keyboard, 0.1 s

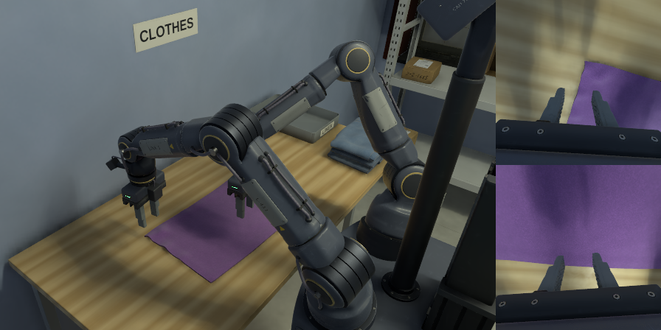R 18 744 925, 1 100 1, 50 -2 87, 41. L -235 743 876, 2 100 2, 49 -3 87, 40. Base. Camera 842, 2 55 84, 100 -3 0

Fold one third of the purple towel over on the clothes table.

R> a10 f5 s17 e1 L> f4 w3 e1
